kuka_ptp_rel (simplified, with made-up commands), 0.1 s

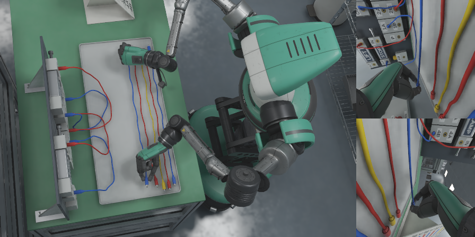R joints 130 49 -123 123 36 -97 47, 549 -289 46, 14 -84 -53, 99 14 4, 1, tips 14 35 125, 16 57 127, 7 44 65, -10 42 58, -22 41 53. L joints 136 32 -129 118 48 -95 57, 554 223 45, 16 83 -53, -99 17 -3, 1, tips 14 -35 124, 16 -57 126, 7 -45 65, -10 -42 59, -21 -41 53. Torso joints 158. Base. Camera 720 570 1592, -19 -33 -93, -97 20 13

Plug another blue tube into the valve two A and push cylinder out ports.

R: PTP_REL {A1 0.71, A2 1.39, A3 0.55, A4 1.55, A5 -1.11, A6 2.82, A7 -1.35}
R: GRIP(0.0)
L: PTP_REL {A1 1.48, A2 1.52, A3 0.40, A4 1.45, A5 -0.89, A6 2.42, A7 -2.60}
L: GRIP(0.0)
